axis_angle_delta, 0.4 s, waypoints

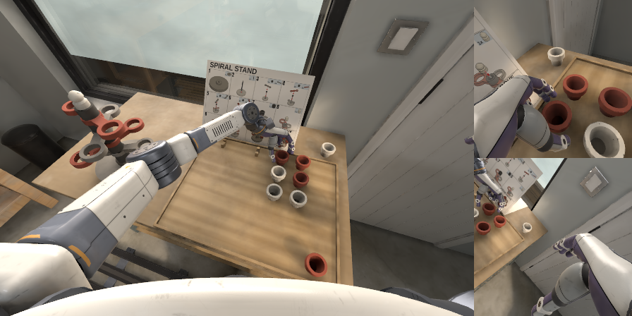R 304 -450 349, 0 0 -100, 100 0 0, 96, tips 15 -12 123, 21 106 124, 4 106 125, -13 107 122, -28 104 102. L 566 -174 51, -43 -26 -87, -52 85 0, 68, tips 15 -5 124, 24 -88 126, 7 -88 125, -9 -40 66, -21 -39 59. Base. Head 0 52. Camera 125 0 594, 62 0 -79, 0 -100 0

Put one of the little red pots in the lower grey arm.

right position: 0.0 0.0 0.0
left position: 0.0 0.0 0.0; rotation: 0.35 -0.17 0.92 0.1; gripper: 5.9; thumb: 0.0 -0.5 0.0; index: 0.0 0.4 0.0; middle: 0.0 0.5 0.0; ring: 0.0 0.0 0.0; little: 0.0 0.0 0.0
base: 0.0 0.0 0.0
